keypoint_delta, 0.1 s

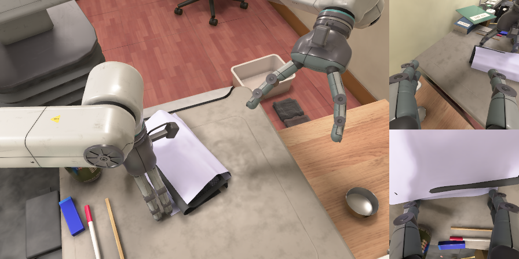R -131 525 286, -1 100 -1, 51 0 -86, 126, tips 0 -74 146, 12 73 147, -12 74 147. L 141 401 332, -43 58 -69, -81 8 57, 126, tips 0 75 145, 12 -74 147, -12 -74 147. Camera 571, -5 79 61, 100 7 0

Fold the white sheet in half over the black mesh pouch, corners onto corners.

R490481493509501502509498502t500502501i500496501m500499500 L500500500t500500500m500501501
